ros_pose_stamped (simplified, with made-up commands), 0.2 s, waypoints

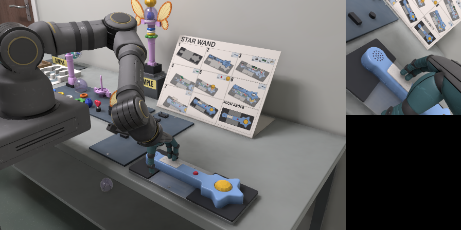R 228 -305 50, 4 -1 -100, 100 -1 4, 66, tips 12 0 105, 20 79 105, 5 79 106. Base. Camera -319 -774 527, 71 56 -43, 62 -78 0
pose: {position: {x: 0.2284, y: -0.3052, z: 0.0500}, orientation: {x: 0.711, y: 0.703, z: 0.011, w: 0.015}}
gripper: {position: 0.0663}
thumb: {thumb_x: 0.0121, thumb_y: -0.0002, thumb_z: 0.1046}
index: {index_x: 0.0198, index_y: 0.0788, index_z: 0.1050}
middle: {middle_x: 0.0049, middle_y: 0.0787, middle_z: 0.1063}
base: {forward: 0.0000, left: 0.0000, turn_left: 0.000}

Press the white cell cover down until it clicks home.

pose: {position: {x: 0.2289, y: -0.3055, z: 0.1242}, orientation: {x: 0.711, y: 0.703, z: 0.011, w: 0.016}}
gripper: {position: 0.0806}
thumb: {thumb_x: 0.0123, thumb_y: -0.0110, thumb_z: 0.1036}
index: {index_x: 0.0199, index_y: 0.0890, index_z: 0.1043}
middle: {middle_x: 0.0058, middle_y: 0.0900, middle_z: 0.1051}
base: {forward: -0.0002, left: -0.0008, turn_left: 0.000}
